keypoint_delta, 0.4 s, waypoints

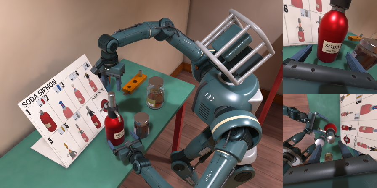R -125 734 877, 0 100 0, -92 0 39, 54. L -98 1017 821, -49 17 86, 87 0 50, 110. Base. Camera 1914, 0 66 75, 100 0 0

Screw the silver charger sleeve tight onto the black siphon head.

R513476506499500500499500500 L519483483500501501500501501 B500500500
